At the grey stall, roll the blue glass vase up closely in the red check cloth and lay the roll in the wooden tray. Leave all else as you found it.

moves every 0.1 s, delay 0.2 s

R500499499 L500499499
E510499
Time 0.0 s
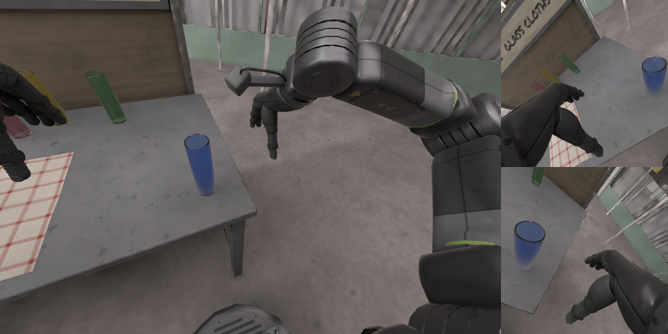C546 R510564336500600500468500595096t515488623i521606624m504606625r487607622l472604602e593540315 L428542301500600500532500405096t515512623i521394624m504394625r487393622l472396602e375521234 E481539

E533495
E559491
E572489
E562491
hold
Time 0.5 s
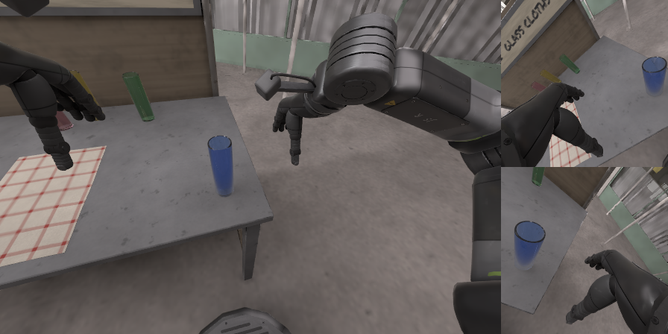C545 R526564333500600500483500599096t515488623i521606624m504606625r487607622l472604602e605540299 L440542311500600500517500401096t515512623i521394624m504394625r487393622l472396602e377521253 E490537

hold
hold
hold
hold
hold
hold
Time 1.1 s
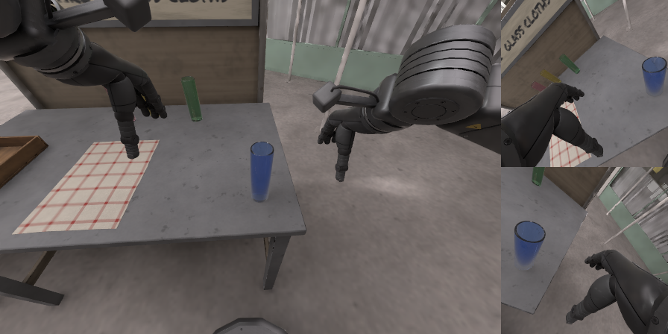C544 R543564326500600500500500600096t515488623i521606624m504606625r487607622l472604602e615541280 L455543320500600500500500400096t515512623i521394624m504394625r487393622l472396602e383521273 E500536

R499502501500500506500 L493513500500503500500t500495501i500505501m500505500r500505500l500503502
R497506504499499512500 L486528501500507500500t500490501i500510501m500511500r500511500l500508504
R496509506499498516500 L480539502500509500500t500489501i500512501m500512500r500512500l500509505
R495510507499498518500 L477543502501510500500t500487500i500512500m500512500r500512500l501508504
R495512507499498519500 L476546502501511500500t500488500i500511500m500512500r500512500l501507503
R495512507499498519500 L476546502500511500500t500488500i500511500m500512500r500512500l501509502
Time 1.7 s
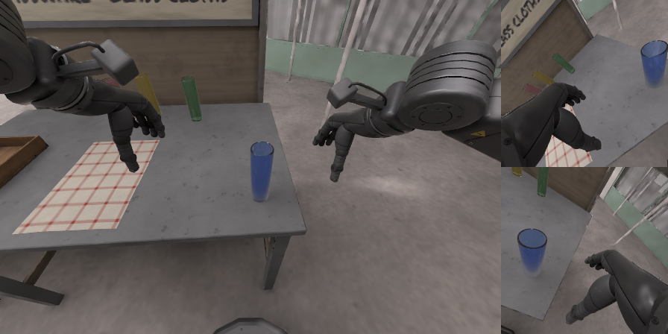C544 R541567329482598498498501600096t515488623i521606624m504606625r487607622l472604602e619545276 L449555321500600500489500401081t515502624i521406626m504405625r488404622l472403606e377529269 E500536

R495512507499499519500 L476546502500511500500t500493500i500510500m500511500r500511500l500511502
R495511508499499519500 L477544502500510500500t500495500i500505500m500505500r500505500l500506500e486518470
R495512508499499520500 L482535502500508500500t500496500i500503500m500503500r500503500l499504500e490511476
R495513507499498520500 L488523501501506500500t500491500i500504500m500502500l500502500e494509484
R495513507499498519500 L494512500t500499500i500501500m500501500
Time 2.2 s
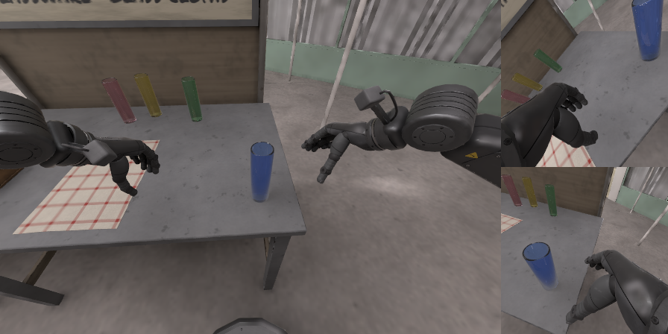C544 R537574333449586495494502600096t515488623i521606624m504606625r487607622l472604602e625555268 L436580322500600500470500405054t515488624i521420626m504419625r488419622l473416609e367545254 E500536

R495512508499499519500 L498503500500501500500t500495500i500504500m500502500
R494513507499498519500 L500499499t500502500i500499500m499500500
R494514507499498519500 Lm500499500
R494513507499498519500 Lm500499500
R493513507498498520500
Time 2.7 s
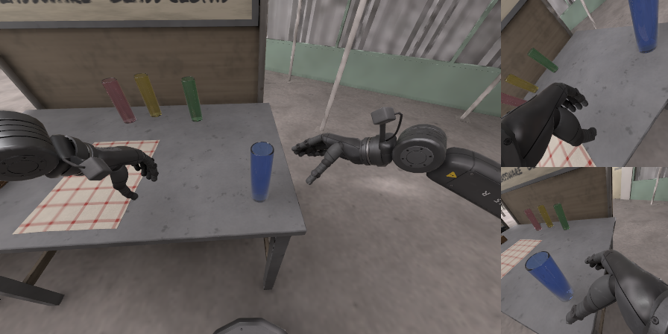C544 R533580337423563491490502599096t515488623i521606624m504606625r487607622l472604602e627563262 L434585323500600500466500406047t515484624i521423626m504421625r488420622l473418609e365547250 E500536

R493513507498499519500 Lt500501500
R494513507499499518500
R494510506500499515500
R496507504499499511500
R498503501
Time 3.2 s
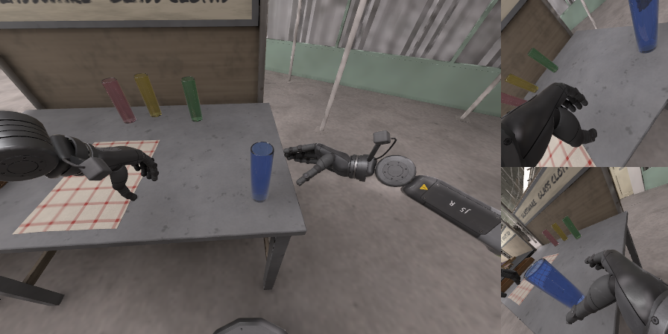C544 R529587342406533487486500599096t515488623i521606624m504606625r487607622l472604602e625575261 L434585323500600500466500406050t515485624i521421626m504420625r488420622l473418609e365547250 E500536

R500500499500500502500
hold
hold
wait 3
R500498498 L501498499
hold
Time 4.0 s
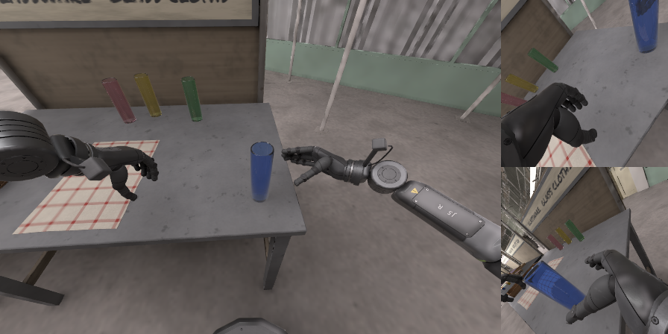C544 R528588342404526486486500599096t515488623i521606624m504606625r487607622l472604602e622582261 L434585323500600500466500406050t515486624i521421626m504420625r488420622l473418609e365547250 E500536

hold
hold
R489502497t500505501i500495501m500495500r500495500l500497502
R479504495e496497509
R473506495i500495501m500495500r500495500l500497502
R472506495t500505500i500496500m500495500r500495500l500496502
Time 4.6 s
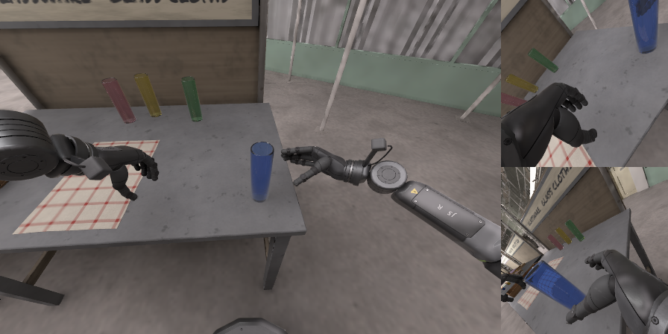C544 R526588342404526486486500599096t515489623i521605625m504606625r487606622l472604602e622582261 L434584323500600500466500406050t515486624i521421626m504420625r488420622l473418609e365547250 E500536

R471506494t500506501m500499500
R472505494t500514502i500493501m500497500r500494500l500495502
R477505495t500504500i500497500m500496500r500497500l500499501
R482504496t500507499i500492500m500490500r500492500l500495502
R490502498t500498500i500500499m500499500r500496500
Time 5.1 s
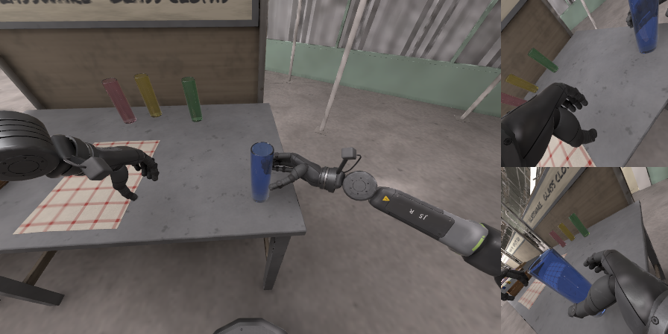C544 R511592340404526486486500599084t515499625i521597626m504599625r488597622l472598606e618581269 L434585323500600500466500406050t515486624i521421626m504420625r488420622l473418609e365547250 E500536

Rt500513500i500493500m500496500r500494500l501494502
R501499499t500502500i500498500m500497500l501495502
Rt500500499i500495500m500495500r500495500l500494502
Rt500493499i500496500m500495500r500495500l500492501
Ri500496500m500495500r500495500l500495500
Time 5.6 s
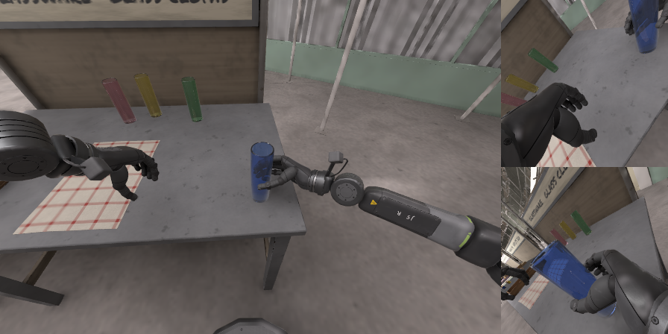C544 R506593339404526486486500599066t515509625i521588626m504592625r488589622l472591608e617579272 L434585323500600500466500406050t515486624i521421626m504420625r488420622l473418609e365547250 E500536

Ri500495500m500495500r500495500l500496500
Ri500495500m500495500r500495500l500496500
Ri500495500m500495500r500495500l500495500
Ri500495500m500495500r500495500
Ri500495500m500495500r500495500l500496500
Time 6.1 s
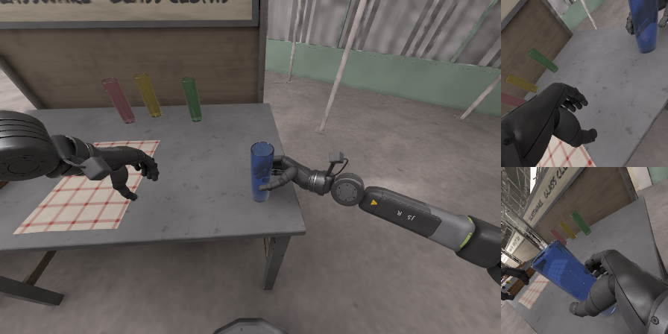C544 R506593339404526486486500599066t515503624i521582625m504585625r488582622l472582609e617579272 L434585323500600500466500406050t515486624i521421626m504420625r488420622l473418609e365547250 E500536

Ri500495500m500495500r500495500l500496500
Ri500495500m500495500r500499500l500496500
Ri500495500m500495500r500501500l500496500
Ri500494500m500495500l500496500
Ri500500499m500495500l500495500
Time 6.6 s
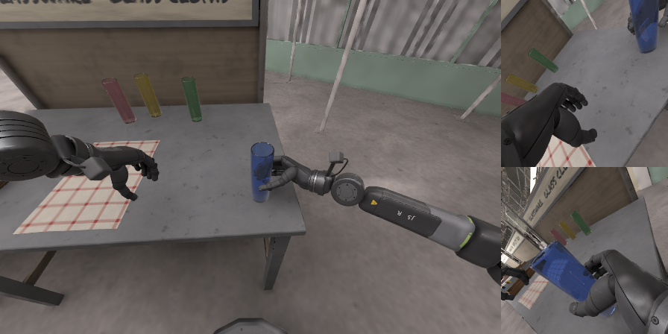C544 R506593339404526486486500599059t515502624i521575626m504577625r488576622l472575609e617579272 L434585323500600500466500406050t515486624i521421626m504420625r488420622l473418609e365547250 E500536

Ri500501500m500495500l500495500
Rt500505500i500497499m500499499r500499500
Rt500514500i500492499m500497499
Rt501524499i500487498m500495498r500497499
Rt502532496i500484496m500492497r500496499
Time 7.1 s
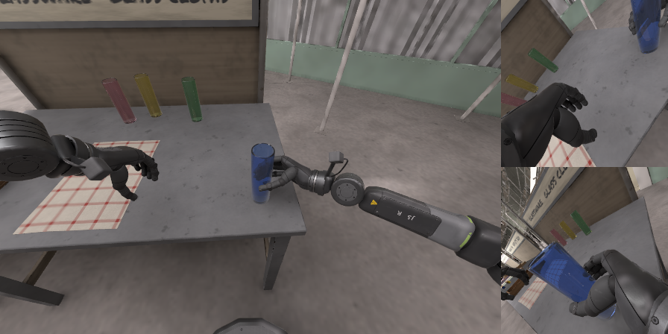C544 R506593339404526486486500599055t515503624i521573625m504572626r488578622l472569609e617579272 L434585323500600500466500406050t515486624i521421626m504420625r488420622l473418609e365547250 E500536

Rm500491497
Rt502532495i499480495m500487497r500497500l500498500
Rt501531495r500497500l500497500
hold
Ri499480494r500497500l501497499
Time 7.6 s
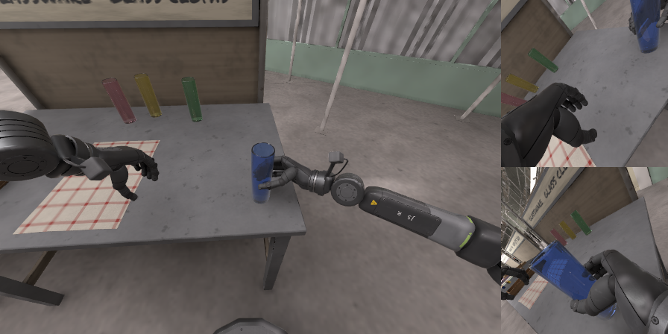C544 R506593339404526486486500599048t516508624i521570626m504572625r488574621l472568609e617579272 L434585323500600500466500406050t515486624i521421626m504420625r488420622l473418609e365547250 E500536

R500497499
R500487499500500499500
R500476500501500498500e504475508
R498470501502500494500
R496473501502501489500r500497499
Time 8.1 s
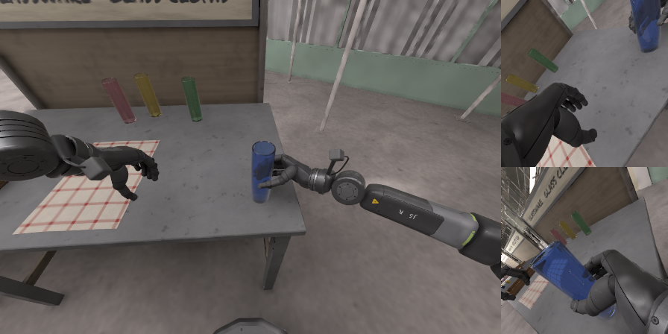C544 R506590339405527486486500599047t515508624i520569626m504571626r487573621l472566609e617577273 L434585323500600500466500406050t515486624i521421626m504420625r488420622l473418609e365547250 E500536

R496477503502502486500
R495481504502502485500
R495482504502502485500
R495483503502502485500
R496487502502501488500
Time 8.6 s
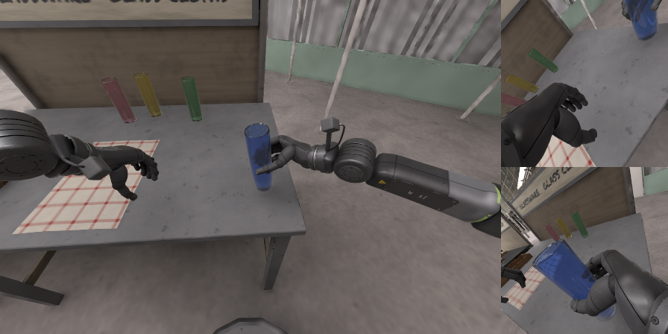C544 R504579341413548490488500599047t515508624i520569625m504571626r487572621l472566609e616564278 L434584323500600500466500406050t515486624i521421626m504420625r488420622l473418609e365547250 E500536

R497490501502501492500l500500501
R500494500
R501496499500500499500
Rl500498500
hold
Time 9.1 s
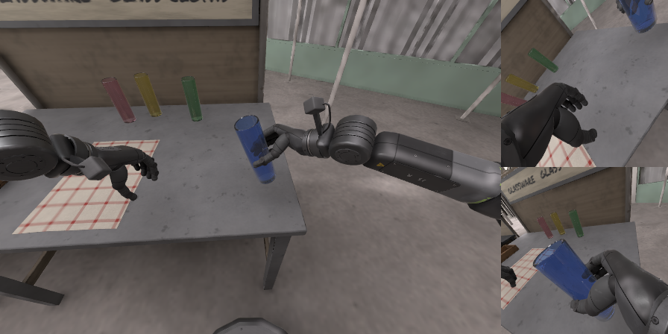C544 R503575342421561493490499600047t515508624i520569625m504571626r487572621l472566610e613558283 L434584323500600500466500406050t515486624i521421626m504420625r488420622l473418609e365547250 E500536

hold
B500504500
B501511501
B502519501
L497500499 B503527502
B503534502
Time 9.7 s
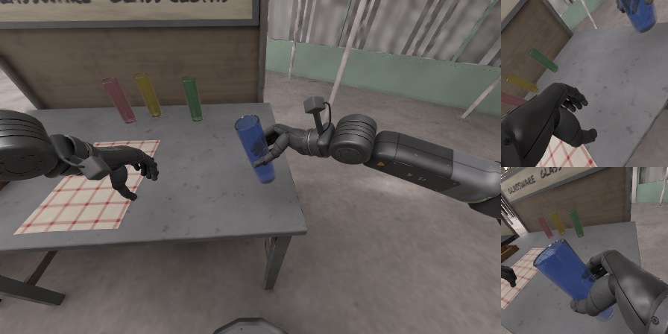C544 R503575342421561493490499599047t515508624i520569625m504571626r487572621l472565610e611557284 L433584323500600500466500406050t515486624i521421626m504420625r488420622l473418609e364547250 E500536

B503541503
R499498499 B504547503
B504552503
B505557504
B505560504
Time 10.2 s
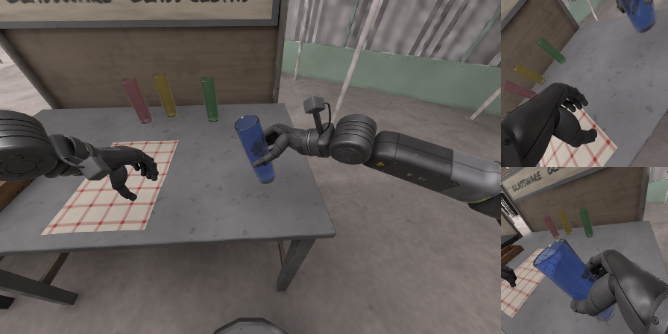C544 R503575342421561493490499599047t515508624i520569625m504571626r487572621l472565610e612557284 L434584322500600500466500406050t515486624i521421626m504420625r488420622l473418609e365547250 E500536

B505562504
B505565504
B505566505
B505565505
B506564504
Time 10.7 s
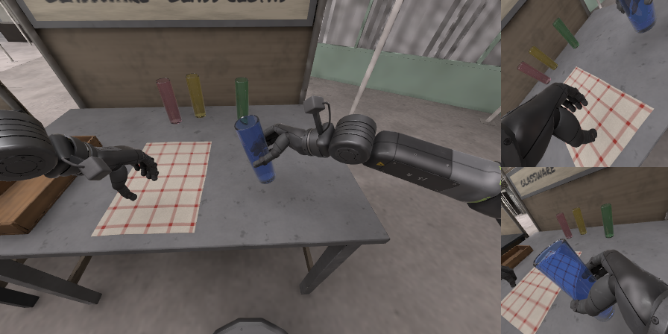C544 R503575342421561493490499599047t515508624i520569625m504571626r487572621l472565610e612557284 L434584322500600500466500406050t515486624i521421626m504420625r488420622l473418609e365547250 E500536

B506562504
Rt500532495l500499500 B505559504
B504556503
B504551503
B504545503
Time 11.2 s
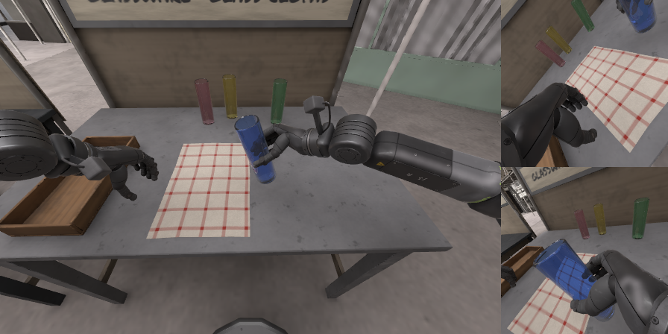C544 R503575342421561493490499599047t515508624i520569625m504571626r487572621l472565610e613557283 L434585322500600500466500406050t515486624i521421626m504420625r488420622l473418609e365547249 E500536

B504539503
B503533502
B502525502
B501518501
B501510501
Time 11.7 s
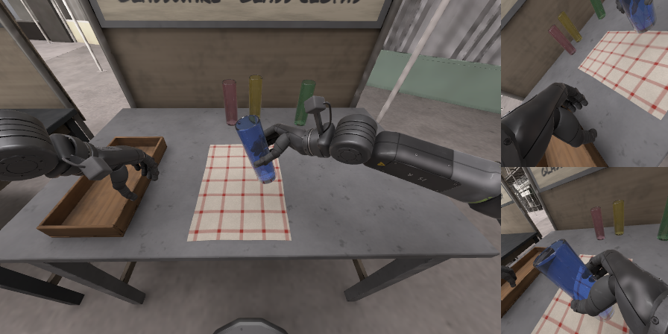C544 R503575342421561493490499599047t515508624i520569625m504571626r487572621l472566610e613557283 L434585322500600500466500406050t515486624i521421626m504420625r488420622l473418609e366547250 E500536

hold
hold
hold
hold
hold
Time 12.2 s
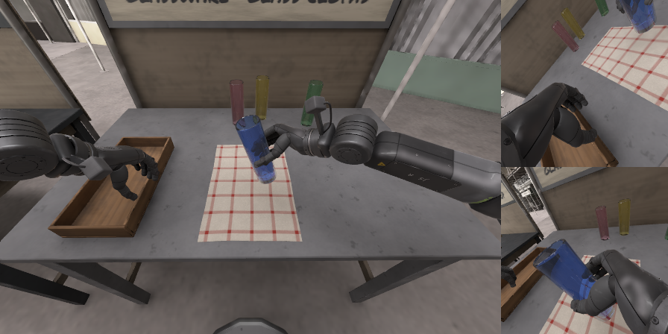C544 R503575342421561493490499599047t515508624i520569625m504571626r487572621l472566610e613558283 L434584322500600500466500406050t515486624i521421626m504420625r488420622l473418609e365547250 E500536

R499501500501501494500 L500499499
R499504501502501488500
R498505502502501484500
R498506502502502482500
R497508502503502481500
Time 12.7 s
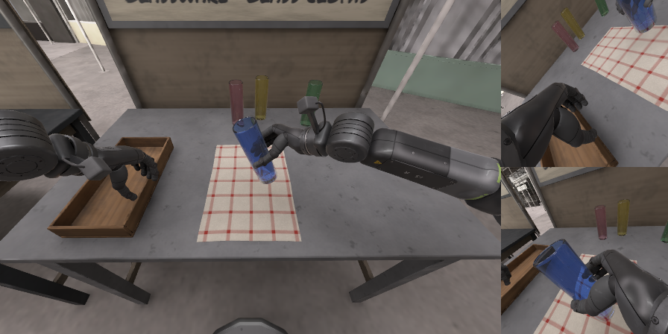C544 R503577343427568494491498600047t515508624i520569625m504571626r487572621l472566610e611556285 L434584322500600500466500406050t515486624i521421626m504420625r488420622l473418609e365547250 E500536

R497509502503502481500
R497510503503502481500
R497511503503502481500
R496512502502502481500
R496512502502502481500
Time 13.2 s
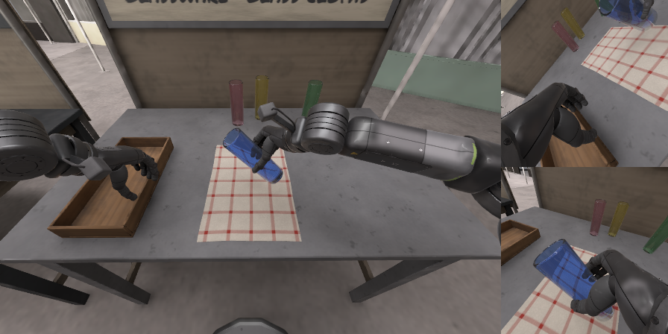C544 R502583345453588500493497600047t515508624i520569625m504571626r487572621l472566610e601549293 L434584322500600500466500406050t515486624i521421626m504420625r488420622l473418609e365547250 E500536

R496513502503502481500
R497514502503502482500
R497515502503501481500
R497515502503501481500
R496515502503502481500
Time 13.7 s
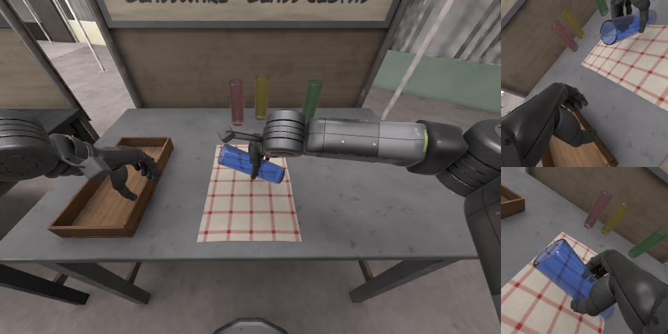C544 R501592347486599505495494600047t515508624i520569625m504571626r487572621l472566610e587544301 L434584322500600500466500406050t515486624i521421626m504420625r488420622l473418609e365547250 E500536

R496515502502502481500
R496516502502502482500
R497515502503502482500
R498512501502501485500
R498508500501501490500
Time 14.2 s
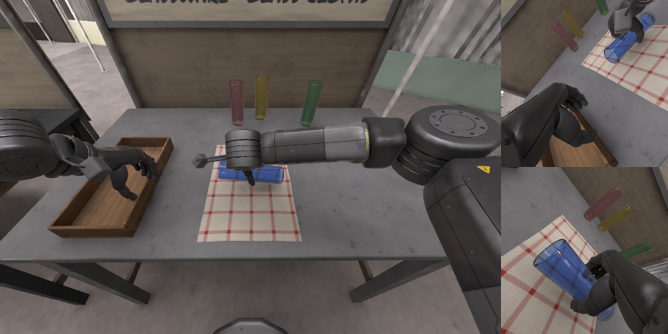C544 R500601348521597509496491600047t515508624i520569625m504571626r487572621l472566610e568541306 L434584322500600500466500406050t515486624i521421626m504420625r488420622l473418609e365547250 E500536

R499504500501501495500
hold
hold
hold
hold
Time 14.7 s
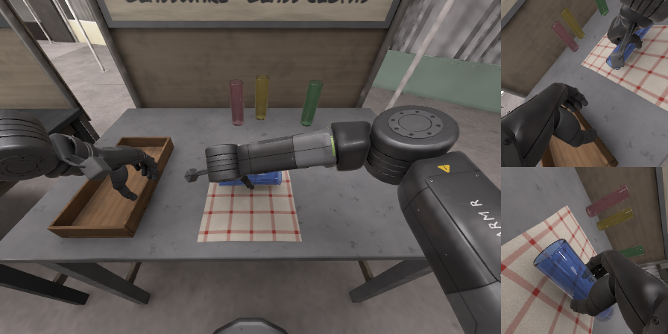C544 R500606349537592511496490599047t515508624i520569625m504571626r487572621l472565610e559542307 L434584322500600500466500406050t515486624i521421626m504420625r488420622l473418609e366547250 E500536

hold
R502497499
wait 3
R501499498
R501502498500501499500
R501504497500502499500
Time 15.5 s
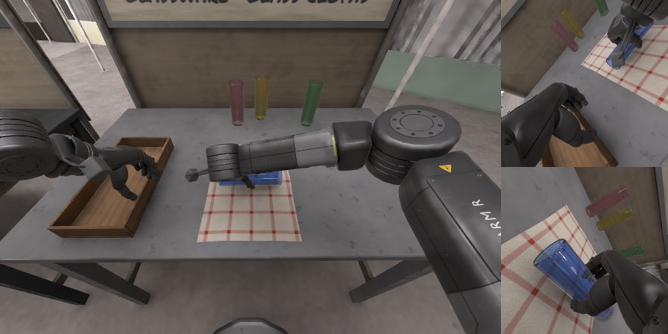C544 R500605349537592511496490599047t515508624i520569625m504571626r487572621l472565610e559542307 L434584322500600500466500406050t515486624i521421626m504420625r488420622l473418609e365547250 E500536

R500504497500503499500
R500503498500502499500
R500503498
R501503499
R501504499
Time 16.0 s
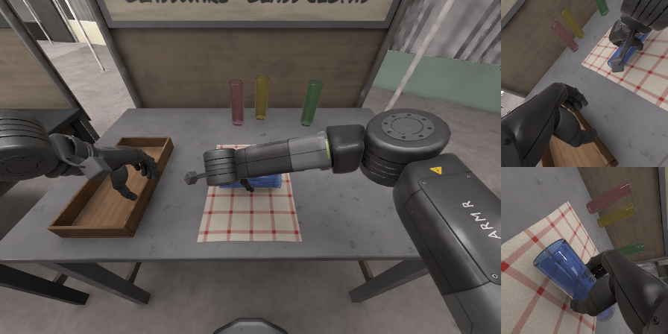C544 R500608349539592510499490599047t515508624i520569625m504571626r487572621l472565610e557544307 L434584322500600500466500406050t515486624i521421626m504420625r488420622l473418609e366547250 E500536

R501504499
R501498499
hold
hold
Rt499532495l501500500
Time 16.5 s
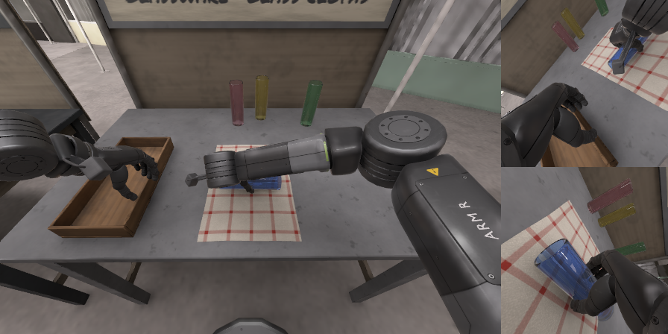C544 R500609349539592510499490599047t515508624i521569625m504571626r487572621l472565610e557544307 L434584323500600500466500406050t515486624i521421626m504420625r488420622l473418609e365547250 E500536

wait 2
Rt499530496i500482495
R501499499t499515499i500491498m501494498r500499500
Rt500499500i499500500m500501500r500501500
Ri500501500l500501500
Rt500499500i500502500m500502500r500502500l500502500
Rt500499500i500502500m500502500r500503500l500503500
Rt500498500i500503500m500503500r500504500l500504500
R501499499t500493500i500513500m500513500r500511500l500512500
Ri500515500m500514499r500512500l499519500
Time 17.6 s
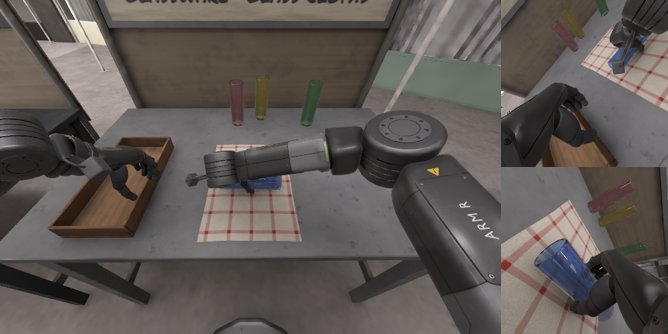C544 R500610349539592510499490599052t515505624i521571626m504573626r487574621l472567610e557544307 L434584322500600500466500406050t515486624i521421626m504420625r488420622l473418609e366547250 E500536

Rt500497500l500517500
Rt500502500i500506500r500505500l501512499
R501491499t500499500i500506500m500505500r500506500l501507498
R501479499t500501500l501505498
R502469498t500501500
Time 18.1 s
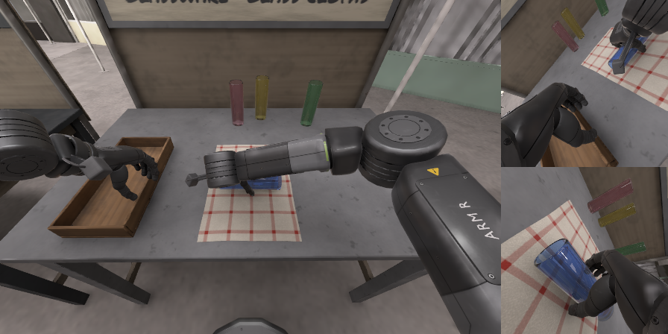C544 R500610349539592510499490599072t515500624i521587626m504588625r487587621l472589609e557544307 L434584322500600500466500406050t515486624i521421626m504420625r488420622l473418609e366547250 E500536

R503467496500500501500t500501500m500499500r500499500l500499500
R509472488499498504500t500506500i500495500m500493500r500492500l500494501 L509502497500499500500
R518482477497496507500t500511500i500490500m500488500r500488500l499495501 L522507493500498500500
R527491467496494511500t500513500i500490500m500494500r500494500l499499500 L535511489500497500500
R533496460495493513500t500505500i500497500m500495500r500495500l499502499 L542514487500496500500
